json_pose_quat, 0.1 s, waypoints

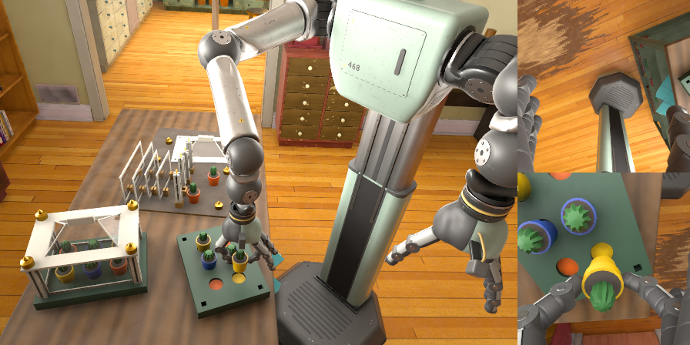R 533 -1 111, 0 1 -100, -77 64 1, 35, tips 0 -28 145, 23 87 141, 0 25 147, -23 78 145. L 448 384 377, -1 0 -100, 40 -91 0, 126, tips 0 76 145, 23 -74 147, 0 -74 147, -23 -74 147. Base. Camera 931 440 847, -56 -56 -61, -74 67 6
{"right": {"position": [0.533, -0.001, 0.111], "rotation": [0.001, -0.425, 0.905, 0.003], "gripper": 0.035, "thumb": [0.000, -0.028, 0.145], "index": [0.023, 0.087, 0.141], "middle": [0.000, 0.025, 0.147], "ring": [-0.023, 0.078, 0.145]}, "left": {"position": [0.448, 0.384, 0.377], "rotation": [0.001, -0.978, -0.206, 0.003], "gripper": 0.126, "thumb": [0.000, 0.076, 0.145], "index": [0.023, -0.074, 0.147], "middle": [0.000, -0.074, 0.147], "ring": [-0.023, -0.074, 0.147]}, "base": [0.000, 0.000, 0.000]}

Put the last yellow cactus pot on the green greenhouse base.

{"right": {"position": [0.534, -0.002, 0.084], "rotation": [0.004, -0.425, 0.905, 0.002], "gripper": 0.021, "thumb": [0.000, -0.019, 0.142], "middle": [0.000, 0.010, 0.142], "ring": [-0.023, 0.079, 0.145]}, "left": {"rotation": [0.001, -0.980, -0.200, 0.003]}}
